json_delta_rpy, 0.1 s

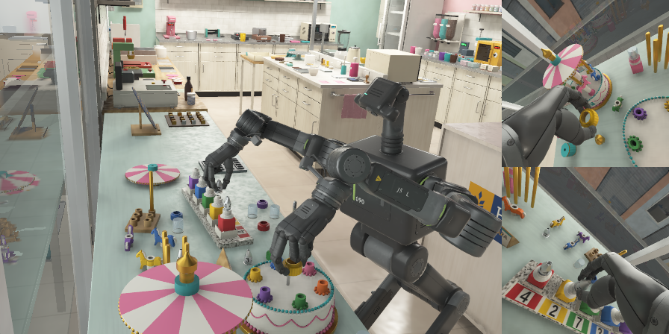R 454 -311 146, 0 1 -100, 98 -22 0, 13, tips 15 30 124, 25 58 126, 7 59 125, -10 42 56, -22 42 51. L 633 264 228, 0 1 -100, -100 4 0, 31, tips 16 -23 124, 24 -69 126, 6 -69 125, -10 -43 56, -22 -42 51. Base. Camera 1179 868 724, -55 -76 -35, -82 57 5

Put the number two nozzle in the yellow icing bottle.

{"right": {"position": {"x": 0.5, "y": -0.2, "z": -2.1}, "grip": 0.00}, "left": {"grip": 0.18}}
